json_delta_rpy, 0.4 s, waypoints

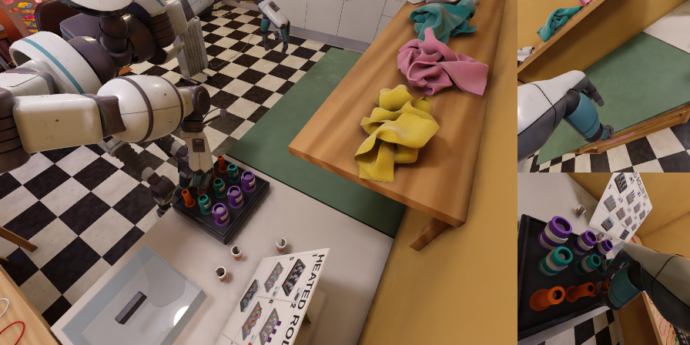R 543 -179 89, -19 -24 -95, 74 -67 2, 12, tips 21 35 153, 24 78 155, 9 56 78. L 490 447 240, 0 0 -100, -100 0 0, 34, tips 21 -21 153, 21 -95 155, 9 -54 93. Base. Camera 960 -480 722, -33 53 -78, 87 50 -3

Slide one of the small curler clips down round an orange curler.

{"right": {"position": {"x": 0.0, "y": 0.1, "z": 1.1}, "rotation": {"roll": 0.0, "pitch": 0.1, "yaw": 0.0}, "grip": 0.13, "thumb": {"thumb_x": 0.0, "thumb_y": -2.0, "thumb_z": 0.1}, "index": {"index_x": -0.3, "index_y": 2.7, "index_z": 0.2}, "middle": {"middle_x": 0.0, "middle_y": -0.6, "middle_z": 0.6}}, "left": {"position": {"x": 0.3, "y": -0.2, "z": 0.0}, "thumb": {"thumb_x": 0.1, "thumb_y": 0.4, "thumb_z": 0.0}, "index": {"index_x": 0.1, "index_y": -0.8, "index_z": 0.0}, "middle": {"middle_x": 0.0, "middle_y": -0.3, "middle_z": -0.3}}, "base": {"forward": 0.0, "left": -0.1, "turn_left": 0.0}}
